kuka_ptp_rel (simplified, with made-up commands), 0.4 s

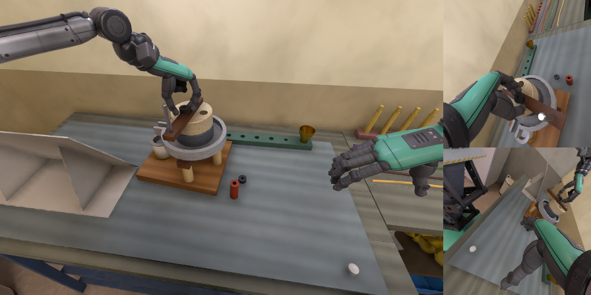R joints 77 81 -69 115 121 -75 -60, 383 -244 215, 0 0 -100, -1 100 0, 96, tips 15 -27 114, 21 120 115, 4 120 116, -13 121 113, -28 117 92. L joints 111 56 -100 97 102 -56 -7, 549 173 264, 0 1 -100, -70 72 1, 30, tips 15 -25 124, 24 -70 126, 6 -69 126, -10 -41 59, -21 -40 53. Torso joints 278. Base. Head 8 38. Camera 124 12 537, 72 11 -68, 14 -99 -1

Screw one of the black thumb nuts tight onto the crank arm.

R: PTP_REL {A1 -0.04, A2 -0.06, A3 -0.04, A4 -0.09, A5 -0.03, A6 0.01, A7 -0.05}
L: PTP_REL {A1 7.44, A2 -5.28, A3 -7.50, A4 8.57, A5 -26.58, A6 -11.93, A7 61.90}
L: GRIP(29.5)
L: SET_middle({middle_x 1.0, middle_y -0.6, middle_z 0.0})
L: SET_ring({ring_x 0.1, ring_y 0.1, ring_z 3.2})
L: SET_little({little_x -0.5, little_y -0.1, little_z 2.4})
